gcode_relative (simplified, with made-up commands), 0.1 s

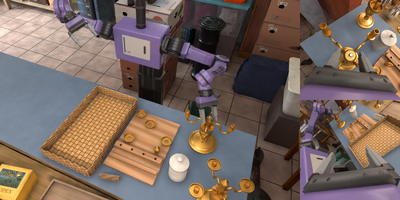R 399 -152 434, 17 74 -66, 88 -41 -24, 94. L 475 576 201, 48 40 -78, 63 -77 -1, 54. Base. Camera 1272 596 1101, -64 -28 -72, -40 92 1

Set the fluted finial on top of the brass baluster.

T2 G91 G1 X-3.3 Y-8.4 Z12.1 A-0.4 B0.4 C-0.3 S54.0
